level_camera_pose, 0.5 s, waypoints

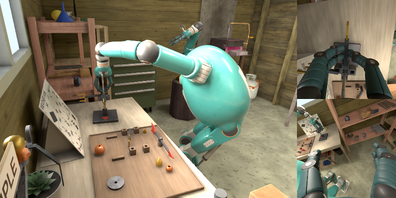R 196 164 1566, -82 50 -29, -21 21 95, 126, tips 0 -75 146, 12 74 147, -12 74 147. L -247 379 1062, -8 98 17, 97 3 24, 4, tips 0 10 145, 12 -11 146, -12 -11 146. Base. Camera 525, 1 37 93, 100 -2 0
R549541641418550471479521595126t500500500i500500500m500500500 L438595516492598517597503524004t500500500i500500500m500500500 B500500500

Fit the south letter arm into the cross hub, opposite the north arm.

L438595516492598517597503524010t500504500i500496500m500496500
